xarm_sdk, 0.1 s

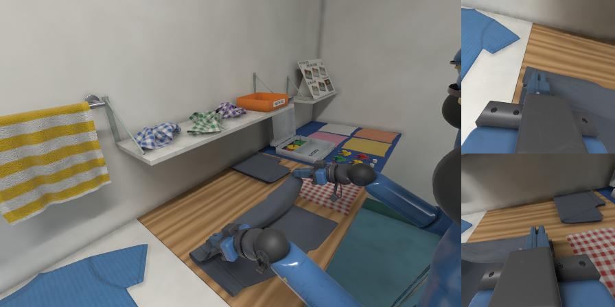R 486 -168 974, 96 0 -28, 0 -100 0, 4. L 545 235 909, 87 0 -49, 0 -100 0, 3. Base. Camera 158 544 1408, 63 -66 -41, -74 -67 -6
right.set_servo_cartesian([486.4, -168.5, 974.4, -179.3, -73.7, -0.8])
right.set_gripper_position(38)
left.set_servo_cartesian([544.8, 234.6, 908.9, 179.7, -61.0, 0.4])
left.set_gripper_position(32)
base.move(0.0, 0.0, 0.0)

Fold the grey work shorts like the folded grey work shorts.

right.set_servo_cartesian([468.9, -168.6, 948.4, -179.6, -71.4, -0.5])
right.set_gripper_position(28)
left.set_servo_cartesian([534.4, 234.7, 894.4, 180.6, -59.7, -0.4])
left.set_gripper_position(56)
base.move(0.1, 0.0, 0.0)
